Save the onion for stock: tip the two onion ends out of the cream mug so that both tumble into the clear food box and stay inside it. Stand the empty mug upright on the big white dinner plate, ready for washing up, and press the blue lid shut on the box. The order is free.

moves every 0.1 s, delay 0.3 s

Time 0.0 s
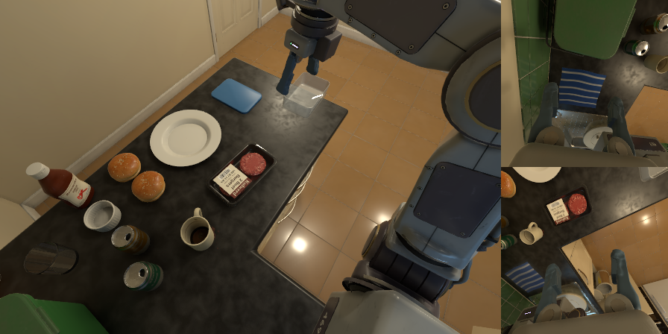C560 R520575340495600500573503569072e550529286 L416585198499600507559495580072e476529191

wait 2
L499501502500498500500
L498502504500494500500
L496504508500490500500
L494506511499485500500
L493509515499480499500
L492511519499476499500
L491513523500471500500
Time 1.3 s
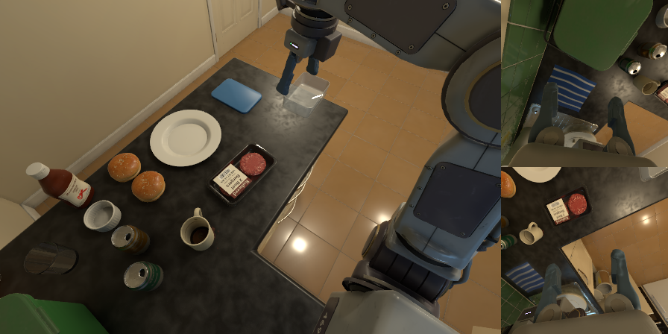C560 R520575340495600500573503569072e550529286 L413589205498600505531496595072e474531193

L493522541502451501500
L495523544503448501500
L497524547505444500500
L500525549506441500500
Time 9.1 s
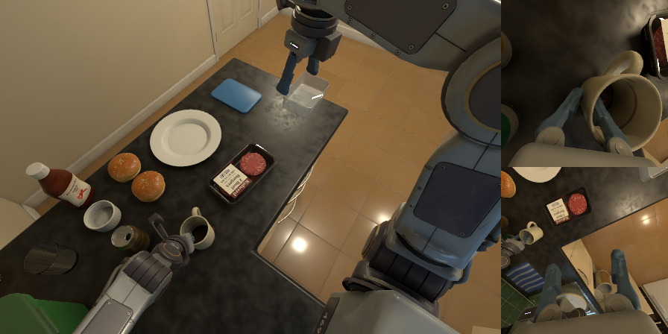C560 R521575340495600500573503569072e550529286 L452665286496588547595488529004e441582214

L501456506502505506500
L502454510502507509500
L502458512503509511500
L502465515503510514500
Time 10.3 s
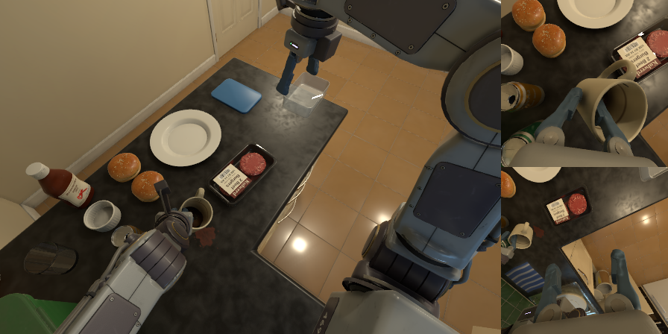C560 R521575340495600500573503569072e550529286 L453637296480580556598521505005e450563216

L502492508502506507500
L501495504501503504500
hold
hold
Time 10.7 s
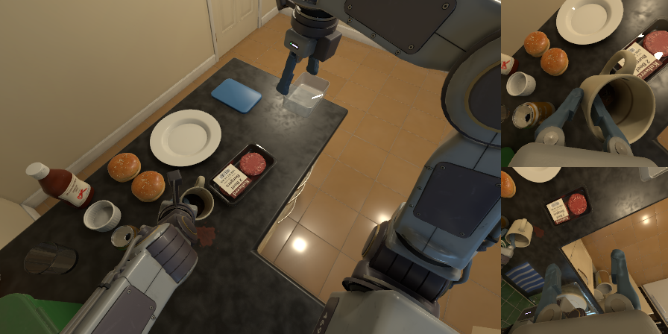C560 R521575340495600500573503569072e550529286 L454633300475575562594535495004e455560218

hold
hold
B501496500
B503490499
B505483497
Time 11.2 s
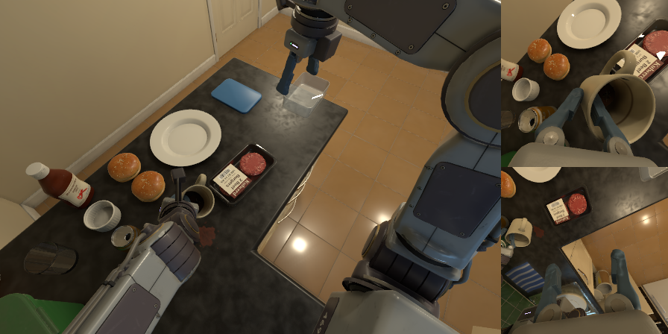C560 R521575340495600500573503569072e550529286 L455631301474573563591540492004e456560218

L500499501 B506476496
B508470496
B510464495
B512458494
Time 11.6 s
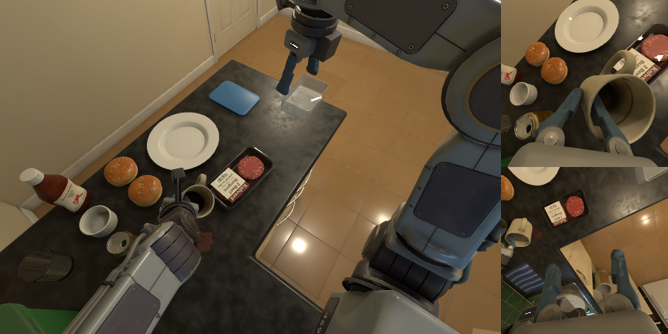C560 R520575340495600500573503569072e549529284 L455631301474573563591540492004e455560217

B513452494
B514447493
B515443492
B516439492
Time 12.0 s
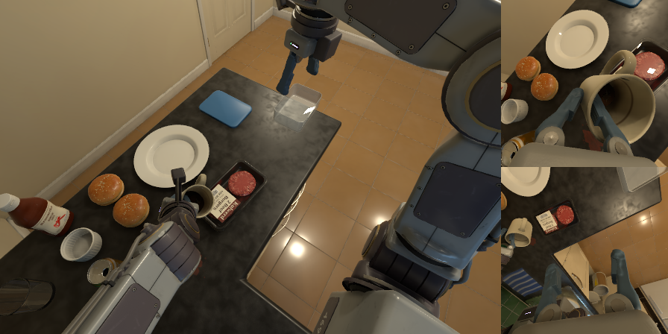C560 R521575340495600500573503569072e549529283 L455631301474573563591540492004e455560215

B517436492
B518434491
B518432490
B518431490
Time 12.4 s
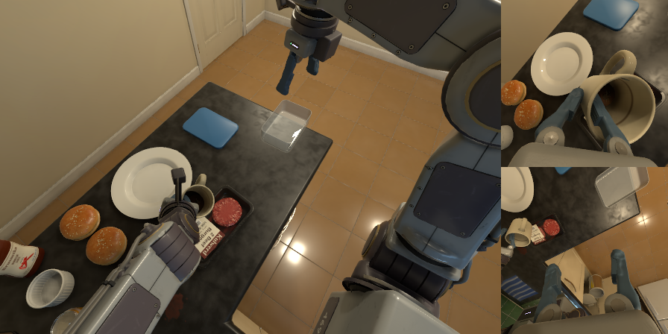C560 R521575340495600500573503569072e548529282 L455631301474573563591540492004e454560214

B518431491
B519431491
B518432491
B518434491
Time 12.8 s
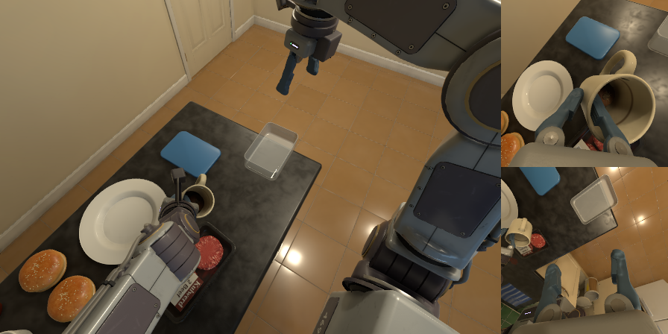C560 R521575340495600500573503569072e548529282 L455631302474573563591540492004e454560214

B517437491
B516440492
B515444492
B514448493
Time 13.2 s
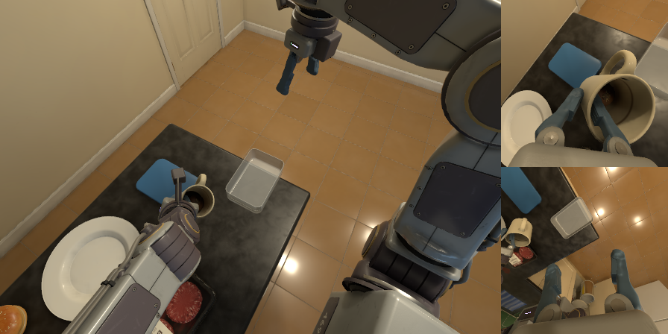C560 R521575340495600500573503569072e548529282 L455631302474573563591540492004e454560214

B513453494
B511459495
B509465495
B508471496
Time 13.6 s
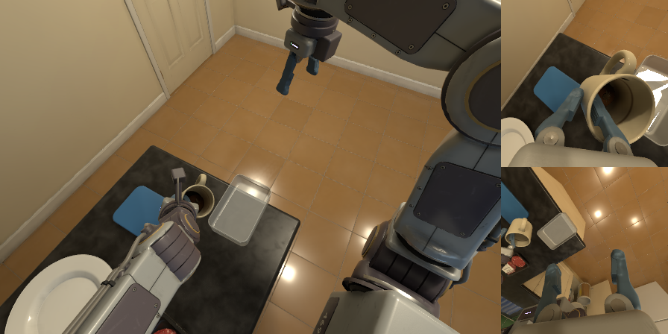C560 R521575340495600500573503569072e549529283 L455631302474573563591540492004e455560215

B506477497
B504484498
B503491498
hold
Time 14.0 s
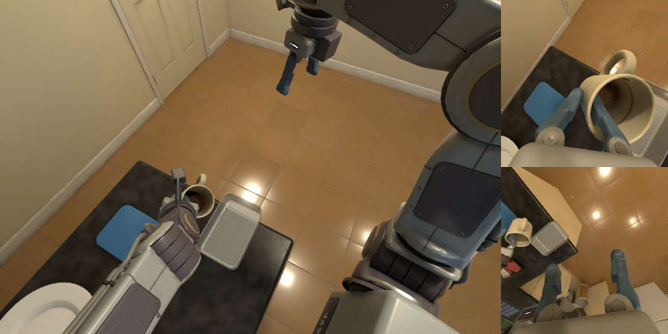C560 R521575340495600500573503569072e550529286 L455631302474573563591540492004e456560218

hold
hold
hold
hold
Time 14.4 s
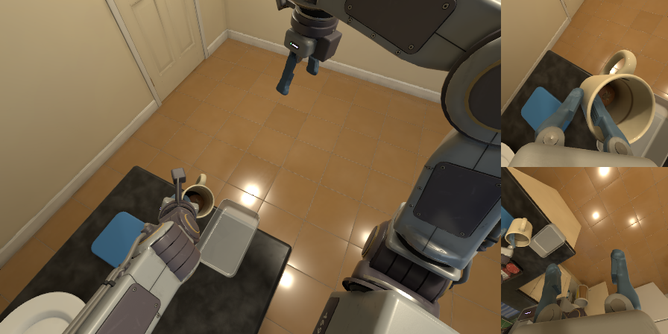C560 R521575340495600500573503569072e550529286 L455631302474573563591540492004e456560218

L500500500501501501500
L501500501501503503500
L502501501502505507500
L503502502502508510500
L504503502504510514500
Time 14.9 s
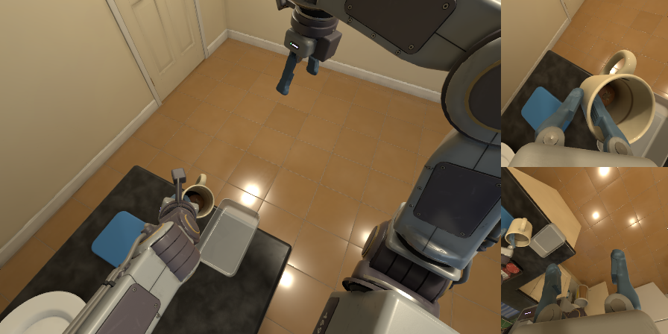C560 R521575340495600500573503569072e550529286 L455631302473572564591540492004e456560218

L504503503504512516500
L505503504505514517500
L506503504504514518500e503503504
L506502505504514518500e499506503
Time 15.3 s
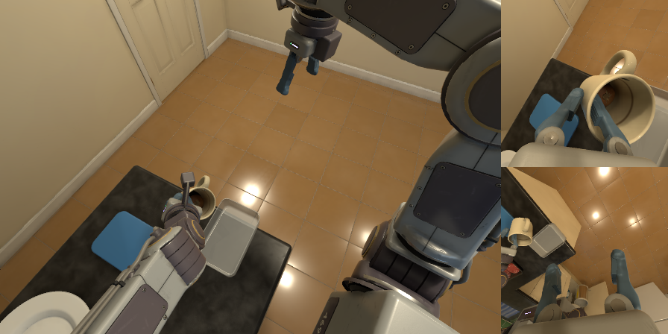C560 R521575340495600500573503569072e550529286 L456632302471567568584552485004e457560219

L507501505504514518500e496509503
L508499506505514518500e495509502
L509498507505514518500e495510502
L510498507505514518500e495510502
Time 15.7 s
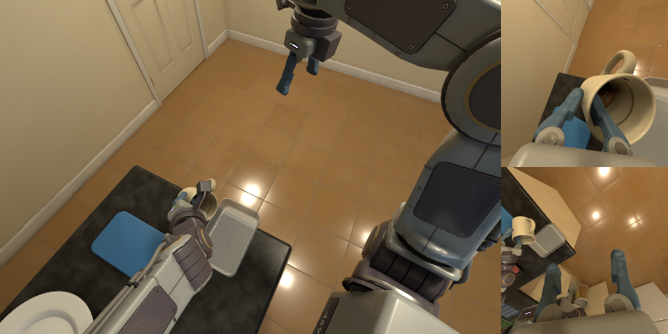C560 R521575340495600500573503569072e550529286 L457633304469557576568569476004e458561220

L511498507505514518500e495510502
L511499506505514518500e496508502
L512499505505514518500e497507502
L513500504505514518500e498507502
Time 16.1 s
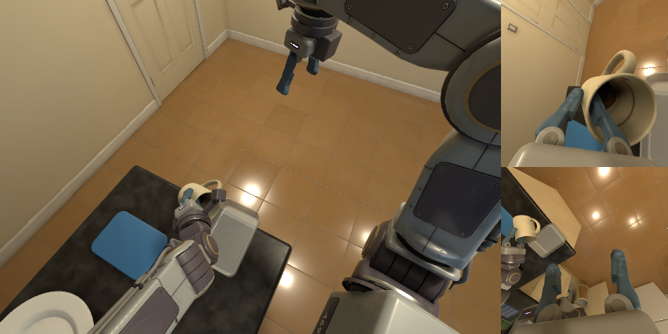C560 R521575340495600500573503569072e550529286 L461633306471547584547583470004e457564221

L514500504505514518500e500507503
L514500503504514518500e502506504
L515501503504514518500e505504505
L516502502505514518500e507504506
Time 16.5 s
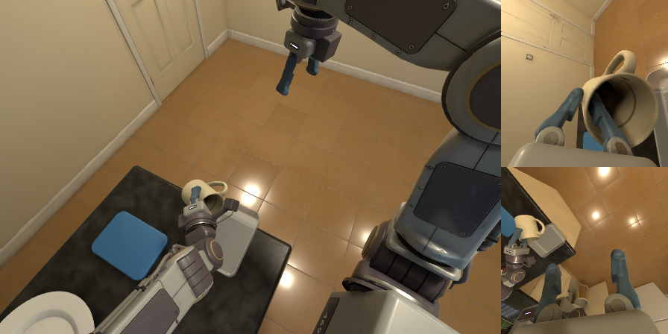C560 R521576340495600500573503569072e550529286 L465633308477536590524592469004e456567222

L516503501505514518500e508504507
L516504500505514518500e509505508
L516504499505513518500e510506508
L515504498506512517500e511507509
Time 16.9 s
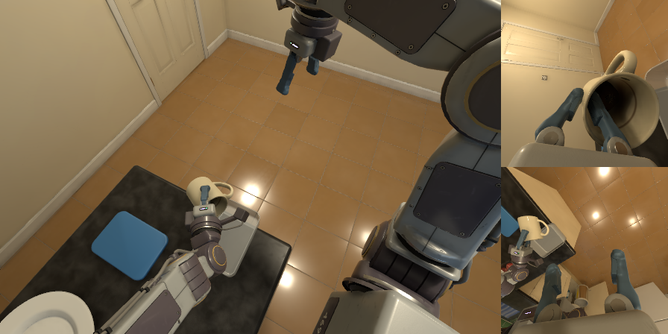C560 R521575340495600500573503569072e550529286 L469633309484529594502596471004e457568223

L514502496508510516500e511509509
L511500495510507514500e506515508
L510498493512505512500e499522506
L507496491514503509500e494532504
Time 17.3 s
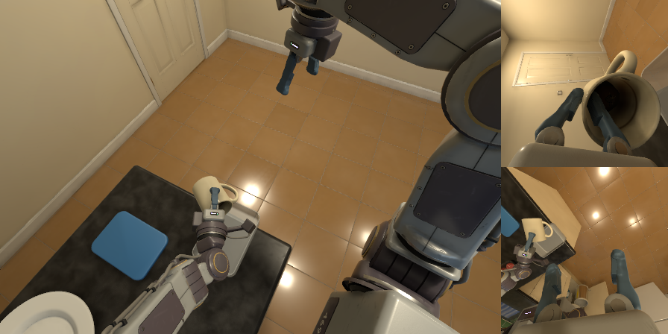C560 R521575340495600500573503569072e550530286 L475635308494520598476595480004e460570226

L506495490516501508500e492539504
L505495489517500507500e493545504
L504495489517500507500e495549502
L505496489517500507500e494554497
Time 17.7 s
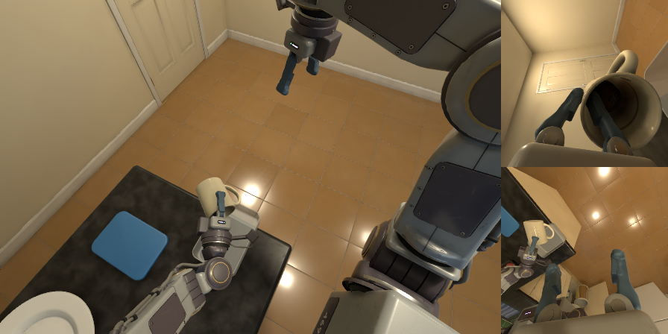C560 R521575340495600500573503569072e550529286 L478635306498506600462592494004e460577228

L506495488517500507500e480563482
L505493489517500506500e477562475
L501492489515499506500e480554473
L500493492512499505500e489538479
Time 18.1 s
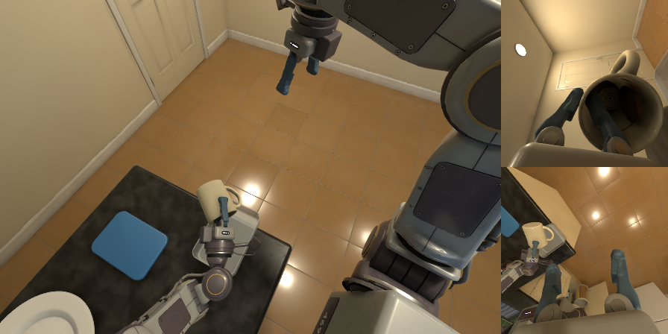C560 R520575340495600500573503569072e550530286 L480633302499488599455589511004e458591228

L500495494509500504500e495525486
Le498514492
hold
hold
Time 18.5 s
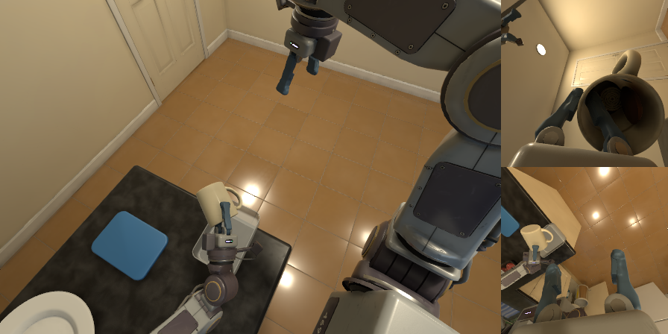C560 R520575340495600500573503569072e550530286 L481631299499473596449583523004e452609221

hold
hold
hold
hold
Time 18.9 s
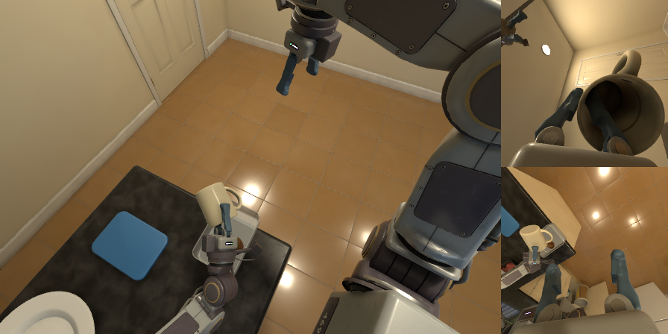C560 R520576340495600500573503569072e550530286 L481631298500470595448582526004e451613219

L499499502499500500500
L499500504496500499500e494496497
L497500507491500497500e489492495
L496501510487500495500
L494500513483500493500
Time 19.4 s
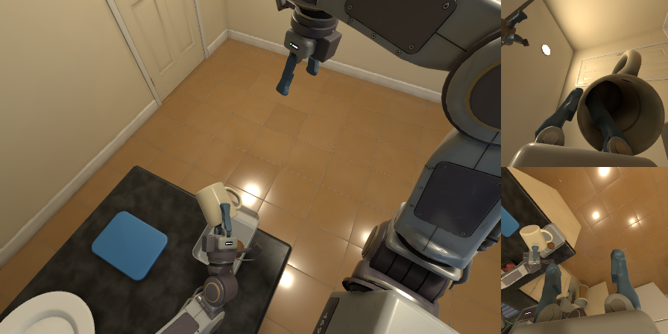C560 R521576340495600500573503569072e550530286 L481631298500470595448582526004e451613219

L493501514481500492500
L491500513480499490500
L488500510481498489500
L481499504483496487500
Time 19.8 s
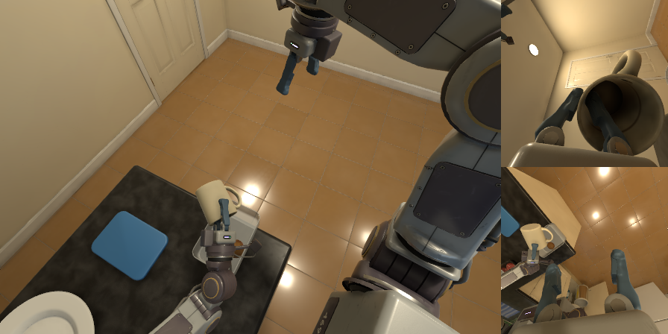C560 R521575340495600500573503569072e550529286 L480631302499483598453587515004e447608217

L475498498487494486500
L467497492490491484500
L463497487493489482500
L459496484495487481500
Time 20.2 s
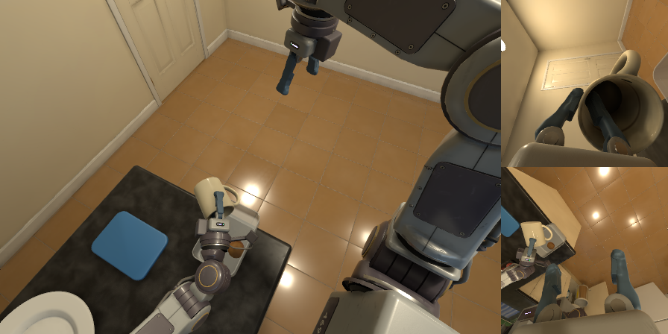C560 R521575340495600500573503569072e550529286 L477632305497503600463593496004e441598214

L458497483496486480500
L457497482497486480500
L458498481497486481500
L457499479497485481500
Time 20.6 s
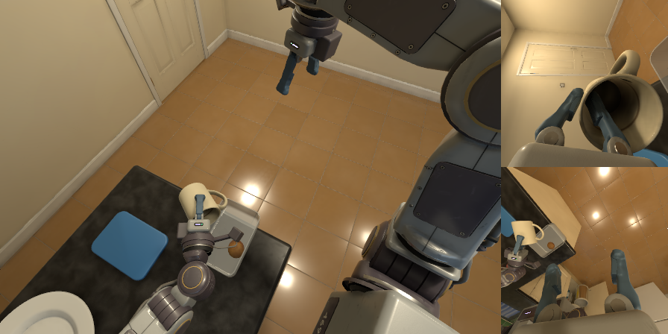C560 R521575340495600500573503569072e550529286 L467631302489516598483597482004e435596205

L457500476497485481500
L456501473498485481500
L456502471498485481500
L455503470499484481500
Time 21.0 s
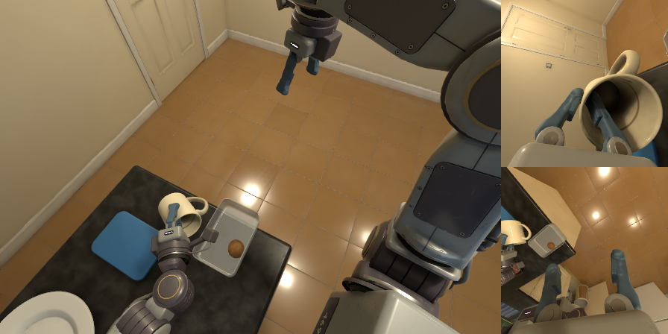C560 R521575340495600500573503569072e550529286 L451631295476525594512597477004e429596195

L455503469499484481500
L455504469499484481500
L456503468499484481500
L456503468499484481500e500499472
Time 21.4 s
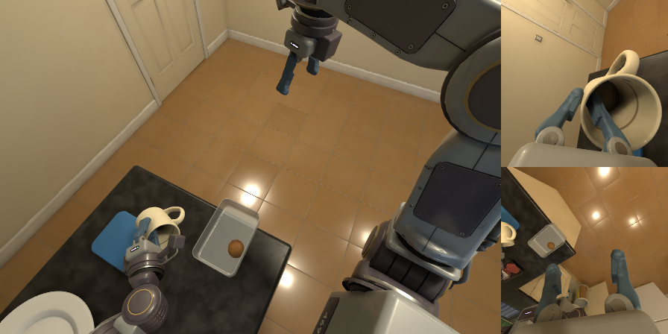C560 R521575340495600500573503569072e550529286 L438631287468533589534592479004e426596183

L457503467498484481500
L458504466498484481500
L460504465499484481500
L461504463499484482500
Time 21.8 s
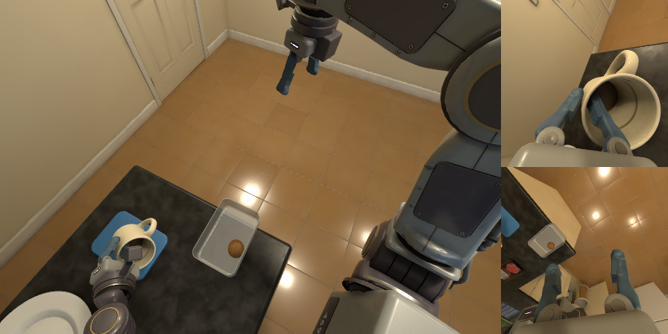C560 R521575340495600500573503569072e550529286 L421633275460543581559580487004e425596172

L462503463499484482500
L462503463499485481500
L463503463499485481500
L463504462498484481500
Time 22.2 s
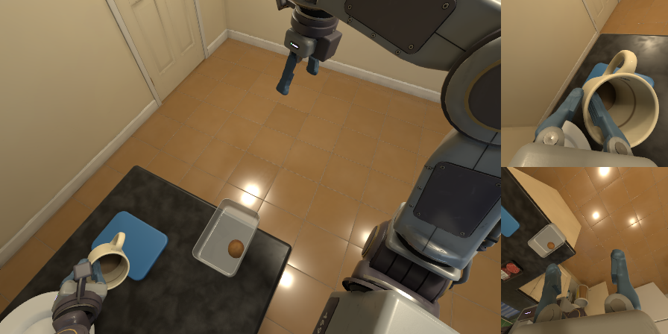C560 R521575340495600500573503569072e550530286 L408634263456553573576564499004e425594164

L464504462498484481500
L464507463499484481500
L466510463499484481500e503501493
L468515462499484481500
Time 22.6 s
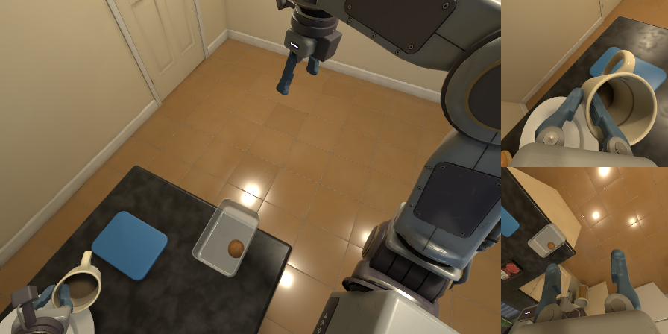C560 R521575340495600500573503569072e550529286 L395636251457564564588546512004e426592157

L470518462499484481500
L470521462499484481500
L470521462499485482500
L471522462499485482500
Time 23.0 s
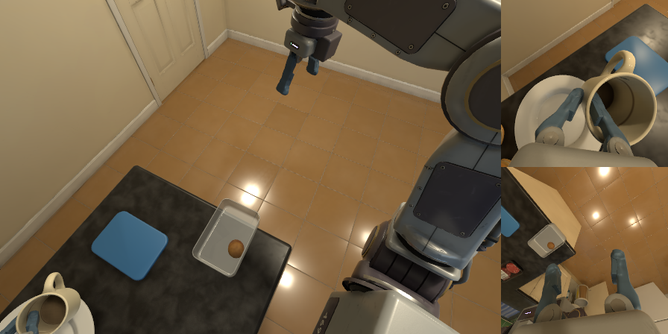C560 R521575340495600500573503569072e550529286 L384639238462574556592526528004e427591154

L472521463498485482500
L474519466499485483500
L477517470499487485500
L482513477499490488500
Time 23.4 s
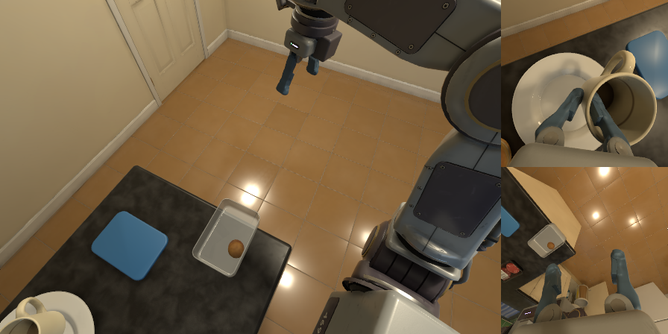C560 R521575340495600500573503569072e550529286 L374646225470582549589507544004e427592155

L487508484499493492500
L493503491
L497501496
hold
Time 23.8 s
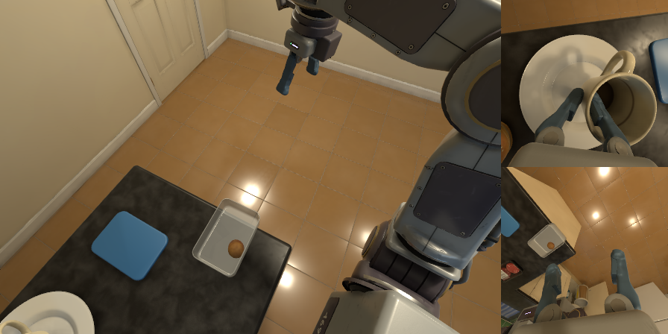C560 R521575340495600500573503569072e550529286 L366653215479587544581491557004e425592162

hold
hold
L499503500
L499507500
